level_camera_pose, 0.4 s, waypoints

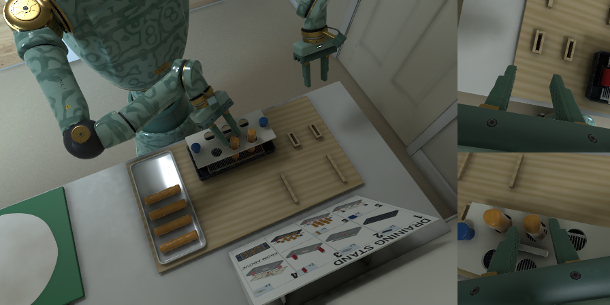R -16 771 436, 52 72 -46, -67 1 -74, 38. L 237 731 601, 17 89 -41, -92 0 -40, 44. Base. Camera 912, -2 89 45, 100 3 0
R496693359552572454433501426038 L559683400517589459408500460044 B500500500

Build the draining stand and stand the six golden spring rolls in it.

R486685357545581463419520445038 L559683400518589458409500460044
